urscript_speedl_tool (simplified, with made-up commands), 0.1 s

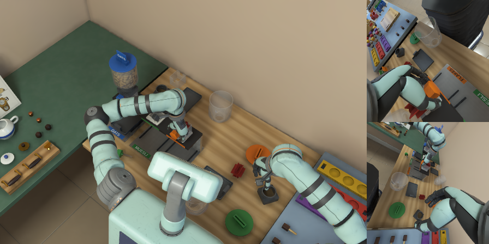R 234 1076 575, 7 97 -22, -30 23 93, 46, tips 13 10 104, 18 69 105, 3 69 105. L -42 1285 893, -34 89 30, -70 -45 55, 32, tips 13 -9 104, 13 -71 105, 5 -37 57. Base. Camera 1478, -1 80 60, 100 1 0

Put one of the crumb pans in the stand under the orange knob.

right: speedl(in_tool([0.000, 0.000, 0.000, 0.00, 0.00, 0.00]), a=5)
right: rq_move(108)
right: set_thumb([0.000, 0.000, 0.000])
right: set_index([0.000, 0.000, 0.000])
right: set_middle([0.000, 0.000, 0.000])
left: speedl(in_tool([0.007, -0.002, -0.021, 0.00, 0.00, 0.00]), a=5)
left: rq_move(157)
left: set_thumb([0.000, 0.000, 0.000])
left: set_index([0.000, 0.000, 0.000])
left: set_middle([0.000, 0.003, 0.012])
set_base([0.000, 0.000, 0.00])
